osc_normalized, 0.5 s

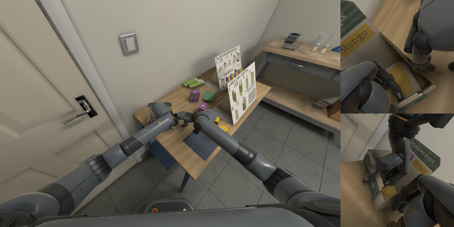R 572 -87 32, 18 19 -97, 61 75 26, 22, tips 17 26 124, 25 60 123, 6 68 124, -14 68 121. L 564 12 11, -28 -4 -96, -96 -7 28, 7, tips 14 -23 124, 24 -49 118, 6 -45 64, -14 -42 57. Base. Camera 125 -5 639, 67 -3 -75, -4 -100 0

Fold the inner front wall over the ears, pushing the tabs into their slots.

[0.013, -0.053, -0.012, -0.002, -0.001, -0.021, 0.33, 0.000, 0.000, 0.000, 0.006, 0.047, 0.004, 0.000, 0.000, 0.000, 0.000, 0.000, 0.000, 0.000, 0.000, 0.000, 0.000, 0.000, 0.000, 1.00, 0.000, 0.000, 0.000, 0.000, 0.000, 0.000, 0.000, 0.000, 0.000, 0.000, 0.000, 0.000, 0.000, 0.000, 0.000]
